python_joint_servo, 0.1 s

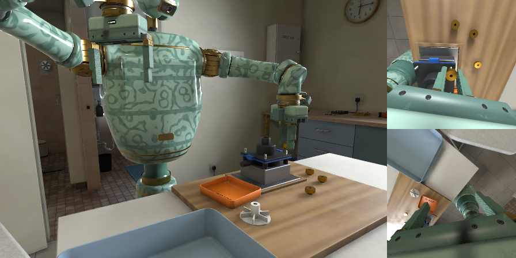R joints 116 45 -92 112 -112 119 -113, 414 -190 337, 0 0 -100, -64 -77 0, 110. L joints 76 58 -80 109 112 -106 164, 439 289 135, 1 0 -100, 99 -16 1, 24. Torso joints 378. Base. Camera 946 -285 309, -88 44 -17, 45 89 -2
right.servo_j([2.028, 0.788, -1.606, 1.952, -1.954, 2.077, -1.974])
right.gripper.move(0.110)
left.servo_j([1.327, 1.018, -1.391, 1.910, 1.951, -1.844, 2.869])
left.gripper.move(0.024)
torso.move(0.378)
base.move(0.000, 0.000, 0.000)

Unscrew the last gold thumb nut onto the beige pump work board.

right.servo_j([2.028, 0.786, -1.606, 1.950, -1.954, 2.077, -1.974])
left.servo_j([1.362, 1.010, -1.373, 1.877, 2.009, -1.895, 2.759])
left.gripper.move(0.016)
